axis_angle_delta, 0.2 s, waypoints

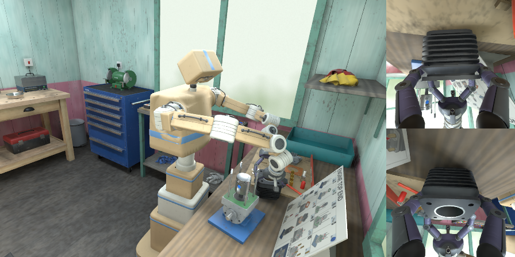R 499 -110 921, -11 53 -84, -97 -26 -4, 98, tips 0 -58 146, 0 56 147. L 485 -53 928, 20 -66 -72, 97 26 4, 98, tips 0 58 147, 0 -57 147. Base. Camera 536 -1070 1519, -39 85 -36, 90 44 6

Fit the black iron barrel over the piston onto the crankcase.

right position: 0.0 0.0 0.0; rotation: -0.07 -0.86 -0.51 0.1; gripper: 8.3; thumb: 0.0 2.7 0.0; index: 0.0 -4.1 -0.4
left position: 0.0 0.0 0.1; gripper: 8.2; thumb: 0.0 -2.5 0.0; index: 0.0 4.1 -0.4
